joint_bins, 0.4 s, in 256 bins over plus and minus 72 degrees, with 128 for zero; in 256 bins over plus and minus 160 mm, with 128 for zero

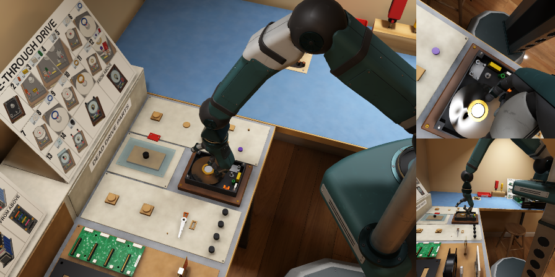R joints -51 49 106 25 -169, 390 373 73, 46 39 -80, -61 -52 -60, 52, tips 15 1 124, 16 93 125, 6 43 74. Torso joints 740. Base. Camera -340 606 1145, 59 -19 -79, -31 -95 0

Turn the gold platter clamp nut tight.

128 130 124 131 141 138 128 128 128 127 128 129 128 128 128 128 128 128 128
